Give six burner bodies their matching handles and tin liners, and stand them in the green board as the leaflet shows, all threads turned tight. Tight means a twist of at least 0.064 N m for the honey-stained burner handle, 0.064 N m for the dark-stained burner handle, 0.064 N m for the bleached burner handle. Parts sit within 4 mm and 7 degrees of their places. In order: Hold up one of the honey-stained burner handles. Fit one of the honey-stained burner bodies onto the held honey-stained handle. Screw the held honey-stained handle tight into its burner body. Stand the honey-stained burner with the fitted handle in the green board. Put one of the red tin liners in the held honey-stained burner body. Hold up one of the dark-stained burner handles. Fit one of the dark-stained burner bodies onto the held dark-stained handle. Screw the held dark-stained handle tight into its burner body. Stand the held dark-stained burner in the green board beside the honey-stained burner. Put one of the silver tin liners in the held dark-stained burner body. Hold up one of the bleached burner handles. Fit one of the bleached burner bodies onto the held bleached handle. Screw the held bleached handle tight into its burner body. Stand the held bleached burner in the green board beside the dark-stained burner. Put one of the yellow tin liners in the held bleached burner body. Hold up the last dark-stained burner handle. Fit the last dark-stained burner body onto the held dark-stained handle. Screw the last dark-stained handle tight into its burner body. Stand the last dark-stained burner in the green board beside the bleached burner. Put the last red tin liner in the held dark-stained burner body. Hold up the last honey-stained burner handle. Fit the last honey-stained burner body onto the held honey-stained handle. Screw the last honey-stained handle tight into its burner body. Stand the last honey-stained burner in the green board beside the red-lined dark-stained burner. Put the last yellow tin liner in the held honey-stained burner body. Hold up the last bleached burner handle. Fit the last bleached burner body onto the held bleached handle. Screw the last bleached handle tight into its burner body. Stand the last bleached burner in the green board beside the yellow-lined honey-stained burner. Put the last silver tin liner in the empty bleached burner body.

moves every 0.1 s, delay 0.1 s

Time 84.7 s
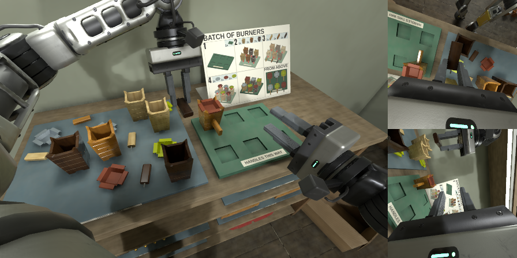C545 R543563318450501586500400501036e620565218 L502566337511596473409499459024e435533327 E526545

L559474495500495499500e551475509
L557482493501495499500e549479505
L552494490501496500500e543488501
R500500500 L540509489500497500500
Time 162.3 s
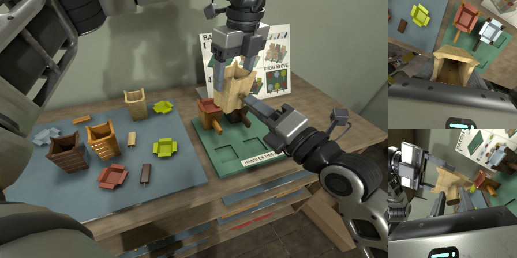C545 R535563331450500587557576532034e588596225 L527561346499600500587501550071e458513327 E526545

R500500500530500448500
R500500500530499448500
R500500500530499448500
R500500500530500448500
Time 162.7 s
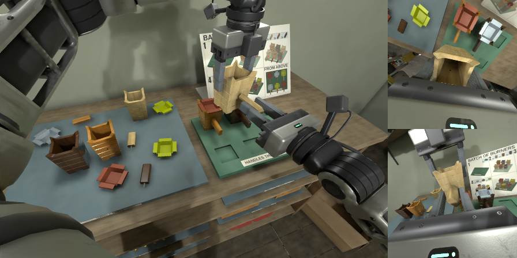C545 R535563331450500586586496550034e601587227 L527561346499600500587501550071e458513327 E526545

R500500499530500448500
R500500499530500448500
R500500500530499448500
R500500500530499448500
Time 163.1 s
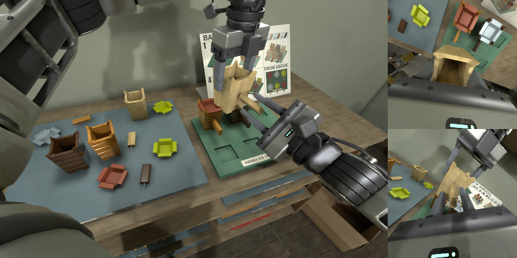C545 R535563331450500586543413525034e610575230 L527561346499600500587501550071e458513327 E526545

R500500500530500448500
R500500500530500449500
R500500500530500449500
R500500500530500448500
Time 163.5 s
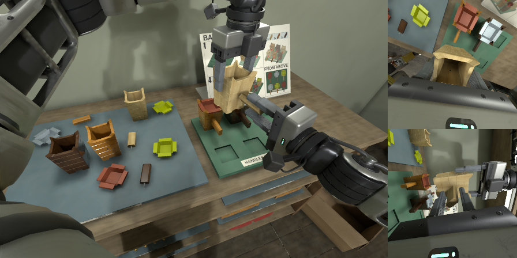C545 R535563331450500586478403487034e614569233 L527561346499600500587501550071e458513327 E526545

R500500500530500448500
R500500500530500448500
R500500500530500448500e507467512
R500499500530500448500
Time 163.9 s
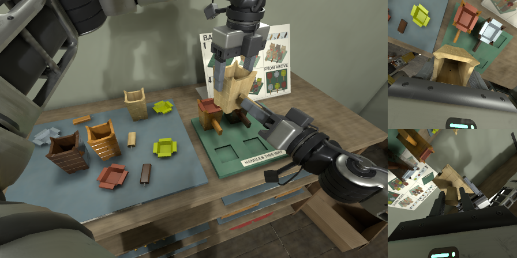C545 R535563331450500587420460454034e617559236 L527561346499600500587501550071e458513327 E526545

R500500500530499448500
R500500500529499448500
R500500500527500452466
R499500500518500470500
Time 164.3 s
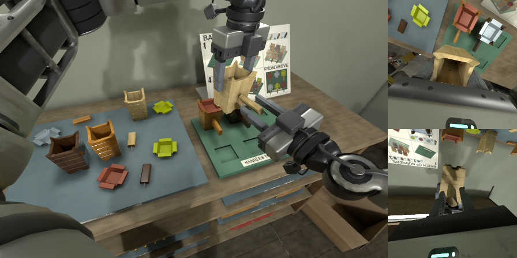C545 R535563331450500586423546455034e619545241 L527561346499600500587501550071e458513327 E526545

R500500500506500489500
R500500500
R499500500498500504500
R499501500487500522500
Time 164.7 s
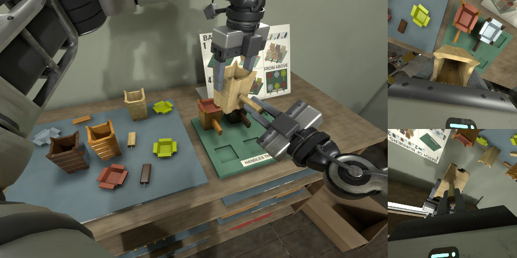C545 R535563331450500587432562461013e618541243 L527561346499600500587501550071e458513327 E526545

R499500500476500541500
R500500500470500551500 L501499499500500499500
R499500500470500552500
R499501500470500552500
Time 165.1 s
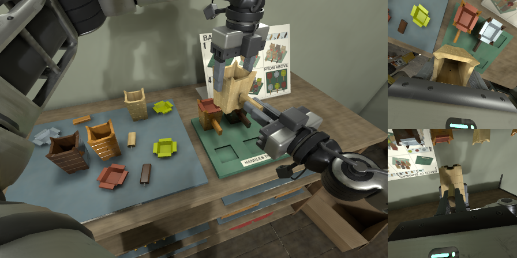C545 R535563331450500587413500450013e618549240 L527561346499600500587501550071e458513327 E526545

R499501500470500552500
R499500500469500552500
R499500500469500552500 L501499500
R499500500470500553500
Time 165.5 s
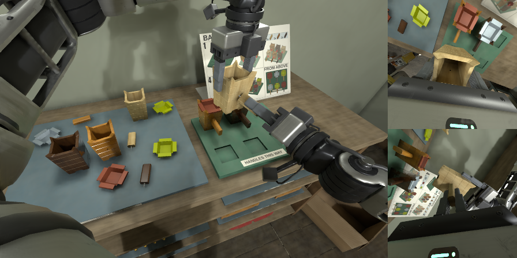C545 R536563331450500587446422469013e616561235 L527561346499600500587501549071e458513327 E526545

R498501500470500553500
R498500500470500552500
R498500500470500552500
R498500500469499552500
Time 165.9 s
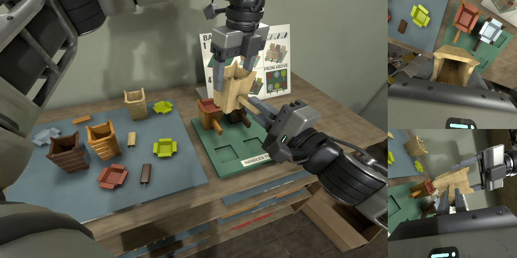C545 R535563331450500587529406516013e611574231 L527561346499600500587501549071e458513327 E526545

R499500500469499552500e490516495 L501500500
R498499500470500552500
R498500500470500552500
R498499500470500552500
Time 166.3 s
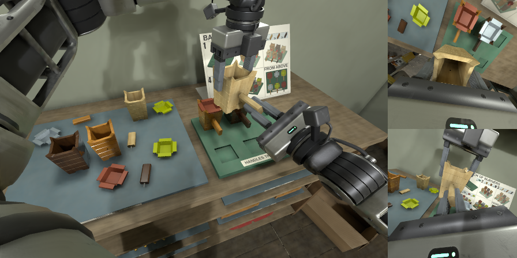C545 R535563331450500587578457545013e607580229 L527561346499600500587501549071e458513327 E526545

R499499500470500552500e481519495
R498499500470500552500
R498500500470499553500
R498500500470499553500
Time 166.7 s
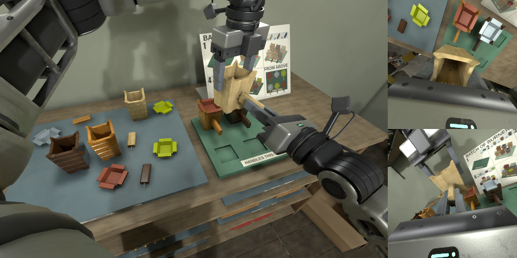C545 R535563331450500587578543545013e598590226 L527561346499600500587501549071e458513327 E526545

R499499500470500552500
R499499500470500552500
R499500500470500552500
R499500501470500552500
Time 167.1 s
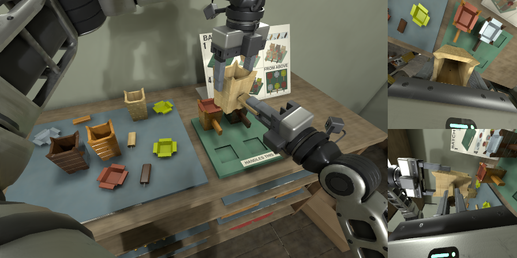C545 R535563331450501587519598510013e582599224 L527561346499600500587501550071e458513327 E526545

R499500501470500552500
R499500500470500552500
R499500500472500549500e464503502
R499500500483500531500
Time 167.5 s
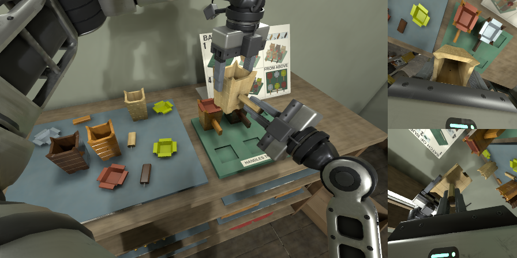C545 R535563331450501587440572465013e559604225 L527561346499600500587501550071e458513327 E526545

R499500500494500511500
R499500500499499502500
hold
hold
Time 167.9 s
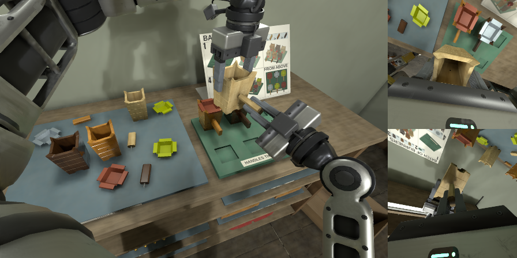C545 R535563331450501587433563461013e557605225 L527561346499600500587501550071e458513327 E526545

R499500500500500500521
hold
hold
hold
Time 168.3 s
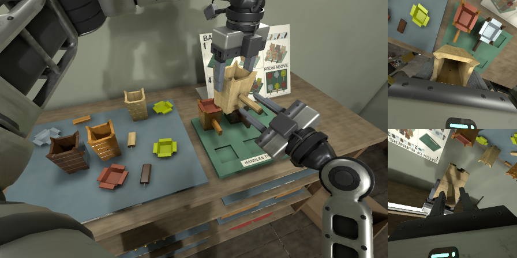C545 R535564331450501587433563461034e556605225 L527561346499600500587500550071e458513327 E526545

R501500500503499496500
R500500500513499478500
R500500500524500459500
R500500500529500449500
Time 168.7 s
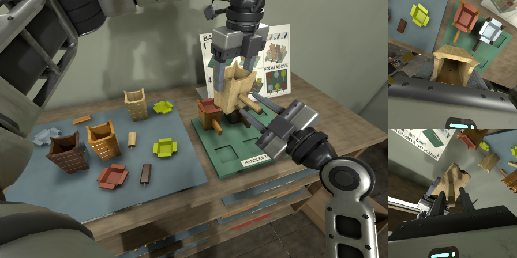C545 R535563331450500586457587475034e565604224 L527561346499600500587500550071e458513327 E526545

R500500499530500448500e550489500
R500499499531500448500
R501500500531500448500
R500500500530499448500
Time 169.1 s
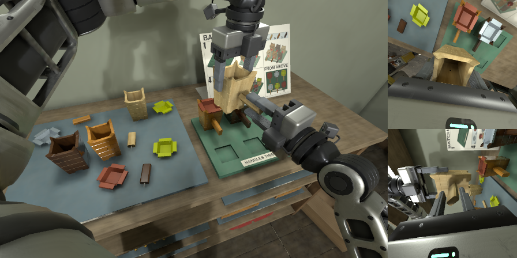C545 R535563331450500587523597513034e580600224 L527561346499600500587501550071e458513327 E526545

R500500500530499448500
R500500500530500448500
R500500500530500448500
R500500499530500448500
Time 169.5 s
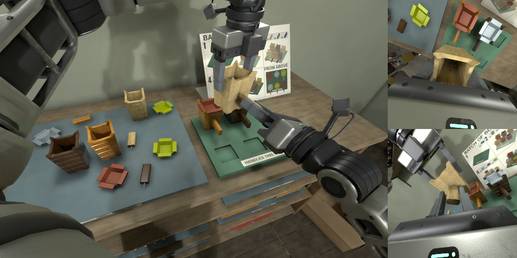C545 R535563331450500587579540546034e596591226 L527561346499600500587501550071e458513327 E526545

R500500499530500448500
R500500500530500448500
R500500500530500448500
R500501500530500448500
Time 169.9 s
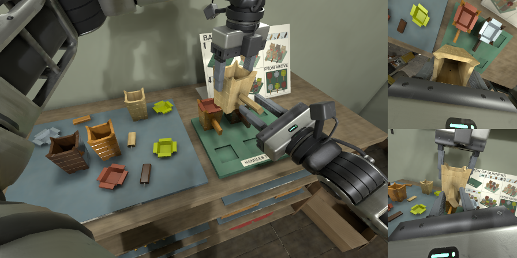C545 R535563331450500587577453544034e606582229 L527561346499600500587501550071e458513327 E526545

R500500500530499448500
R500500500530500448500
R500500500530500448500
R500500500530500448500
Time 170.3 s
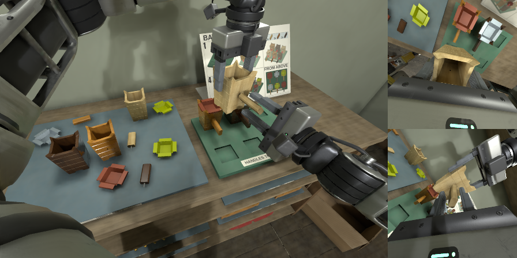C545 R535563331450500587516402509034e612573232 L527561346499600500587501550071e458513327 E526545

R500500500530500449500
R500500500530500449500
R500500500530500448500
R500500500530500448500
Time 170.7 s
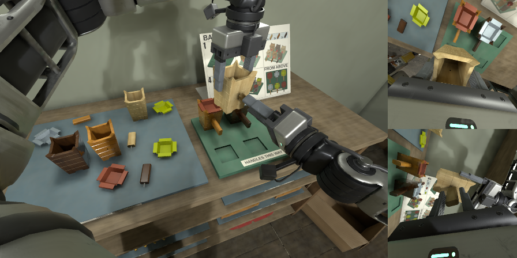C545 R535563331450500586444424467034e616563235 L527561346499600500587501550071e458513327 E526545

R500500500530500448500
R500500500530500448500e504466513
R500500500530500448500
R500499500530500448500
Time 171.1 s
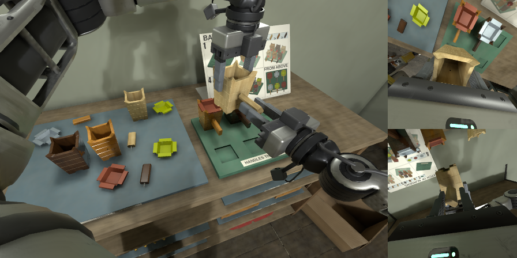C545 R535563331450500587414504450034e618551239 L527561346499600500587501550071e458513327 E526545

R500500500527500452466
R500500500517500470500
R499500500506500489500
hold
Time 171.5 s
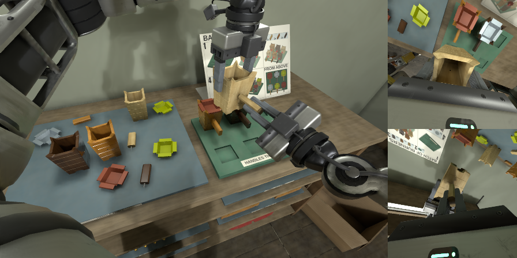C545 R535563331450500587433563462013e618540244 L527561346499600500587501549071e458513327 E526545

R499500500498499504500
R499500500487499522500
R499500499476500541500
R499500499470500551500
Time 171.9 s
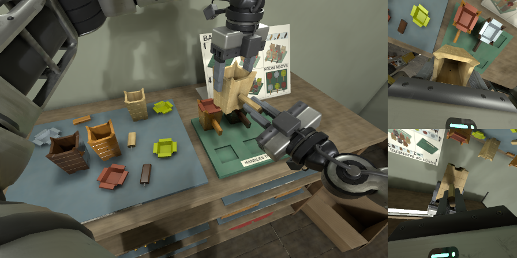C545 R535563331450500587422543455013e618542243 L527561346499600500587501550071e458513327 E526545

R499500500469499553500
R499501500469499553500e497528490
R499501499469500553500
R498500499469500553500
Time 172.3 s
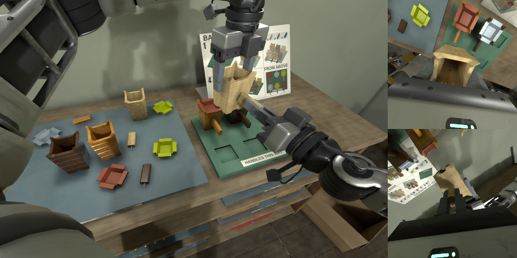C545 R535563331450500587426447458013e617557237 L527561346499600500587501549071e458513327 E526545

R498500499469499553500
R498500499470499553500
R498500499470499553500
R498500499469499553500
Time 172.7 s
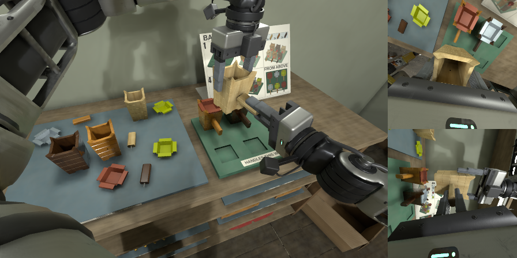C545 R535563332451500587480403489013e615566234 L527561346499600500587501549071e458513327 E526545

R498500499469499553500
R498500499470499553500
R498500500470499553500
R498499500470499554500
